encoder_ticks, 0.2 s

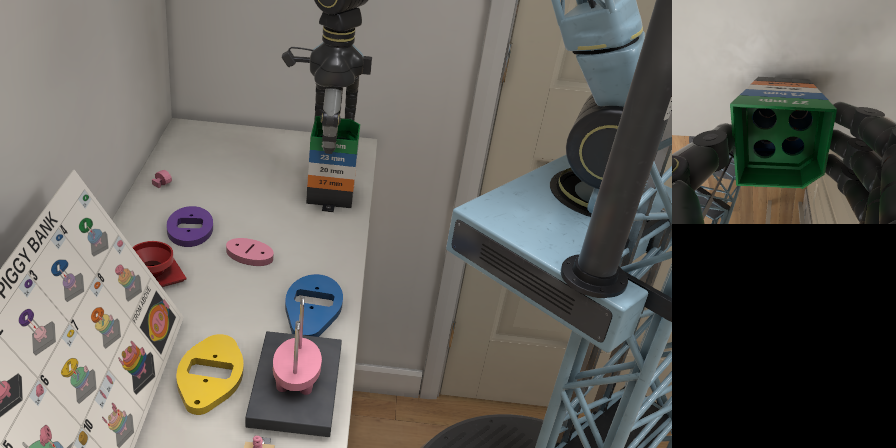R joints -23 22 -12 122 7 37 53, 574 121 152, 0 0 -100, 69 -73 0, 87, tips 0 -58 176, 30 52 178, 0 52 178, -30 52 178. Torso joints 524. Camera -437 1072 866, 59 -58 -56, -66 -75 7
1785,2294,1916,3441,2130,2468,2651,87,0,-58,176,30,52,178,0,52,178,-30,52,178,524

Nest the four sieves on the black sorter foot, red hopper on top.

1784,2293,1916,3440,2130,2469,2651,92,0,-61,176,30,55,178,0,55,178,-30,55,178,524
